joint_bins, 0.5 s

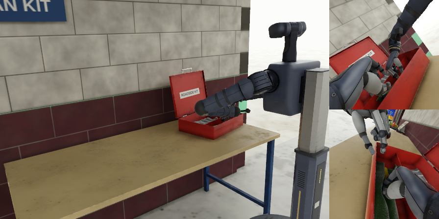R joints 60 22 -73 50 112 -68 -64, 570 -83 57, -27 14 -95, 17 98 10, 0, tips 15 39 125, 16 53 126, 7 45 63, -10 43 56, -22 42 51. L joints 60 32 -101 114 -27 -57 96, 514 -24 143, 55 -30 -78, -68 39 -62, 13, tips 15 -27 124, 15 -67 126, 7 -43 74, -10 -40 66, -21 -39 59. Torso joints 783. Base. Camera -775 1375 697, 80 -54 -25, -56 -82 -4

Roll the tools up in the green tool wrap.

128 128 128 128 128 128 128 0 128 128 128 128 128 128 128 128 128 128 128 128 128 128 128 158 151 119 108 169 193 119 35 128 128 128 128 128 128 128 128 128 128 128 128 128 128 128 127 128 128 128
